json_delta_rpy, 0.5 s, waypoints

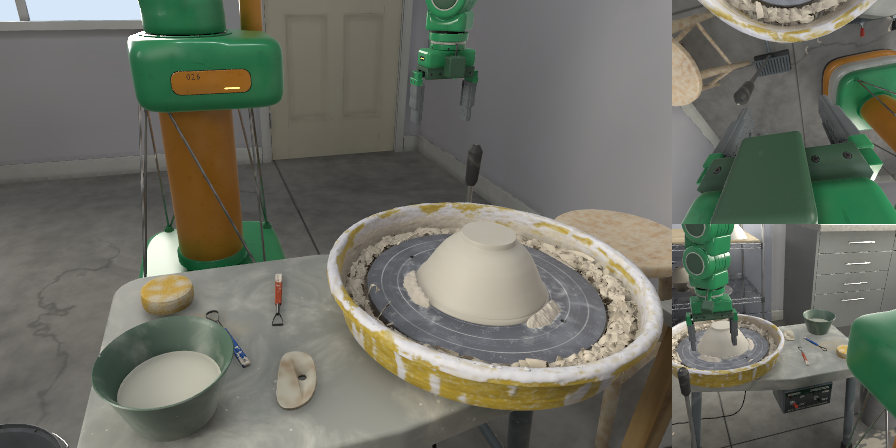R 345 462 739, -1 1 -100, 0 -100 -1, 94. Camera 1195 17 966, -86 24 -44, 26 96 1

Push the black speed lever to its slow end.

{"arm": {"position": {"x": 0.4, "y": -3.4, "z": 12.7}, "rotation": {"roll": -0.4, "pitch": 0.0, "yaw": -0.1}, "grip": 1.00}}
